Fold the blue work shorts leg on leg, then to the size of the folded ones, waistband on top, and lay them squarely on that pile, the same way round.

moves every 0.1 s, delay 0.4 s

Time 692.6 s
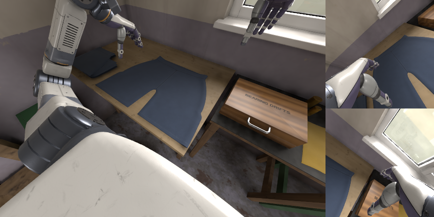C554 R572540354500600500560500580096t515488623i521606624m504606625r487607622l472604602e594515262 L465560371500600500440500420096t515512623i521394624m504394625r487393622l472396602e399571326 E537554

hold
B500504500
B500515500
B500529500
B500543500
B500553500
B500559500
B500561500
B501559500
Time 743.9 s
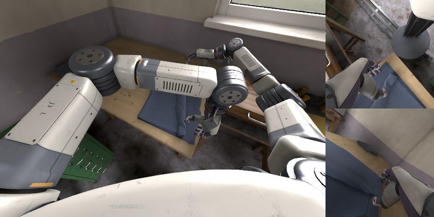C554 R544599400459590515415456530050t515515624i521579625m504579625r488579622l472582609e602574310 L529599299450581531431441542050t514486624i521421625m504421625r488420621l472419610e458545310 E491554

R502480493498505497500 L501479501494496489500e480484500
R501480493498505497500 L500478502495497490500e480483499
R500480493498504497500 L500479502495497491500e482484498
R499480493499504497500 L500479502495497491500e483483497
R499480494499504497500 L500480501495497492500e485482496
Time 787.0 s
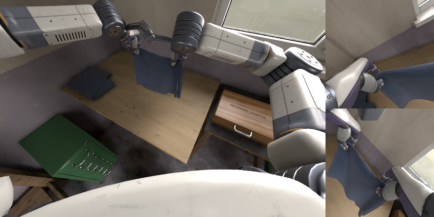C554 R511571364497598521508479598003t516544622i518563626m503560625r487554622l472555609e591550320 L469571387506598520487521403003t516459622i516440625m504441625r488446621l472444609e402523295 E491554

R494501502 B534541500
B537546500
B536546500
B534543500
B529536500
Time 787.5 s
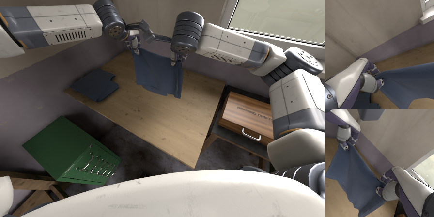C554 R511571364496598521508479597003t516544622i518563626m503560625r487554622l472555609e591550320 L469571387506598520487521403003t516459622i516440625m504441625r488446621l472444609e402523296 E491554

B522526500
B512515500
hold
hold
hold
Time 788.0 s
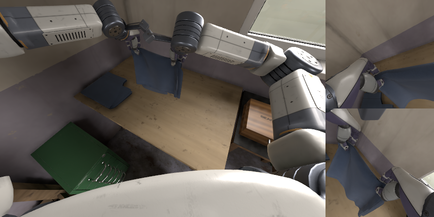C554 R511572363497598521508479598003t516544622i518563626m503560625r487554622l472555609e594550318 L469571387506598520487521403003t516459622i516440625m504441625r488446621l472444609e405523294 E491554

hold
L497501502500500500500
hold
hold
hold
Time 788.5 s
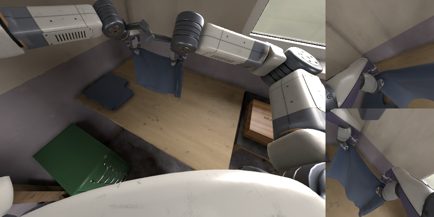C554 R511571364496598521508479597003t516544622i518563626m503560625r487554622l472555609e591550320 L469571387506598520487521403003t516459622i516440625m504441625r488446621l472444609e402523296 E491554

hold
L500500500
hold
hold
hold
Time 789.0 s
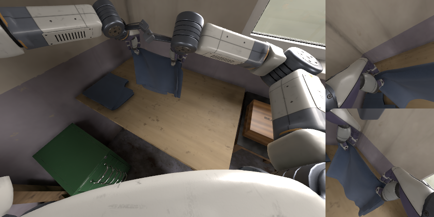C554 R511571364496598521508479598003t516544622i518563626m503560625r487554622l472555609e591550320 L469571387506598520487521403003t516459622i516440625m504441625r488446621l472444609e402523296 E491554

hold
hold
hold
hold
hold
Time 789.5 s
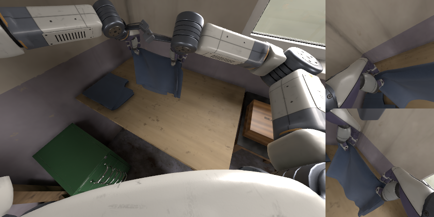C554 R511572364497598521508479598003t516544622i518563626m503560625r487554622l472555609e591550320 L469571387506598520487521403003t516459622i516440625m504441625r488446621l472444609e402523295 E491554

hold
hold
hold
hold
hold
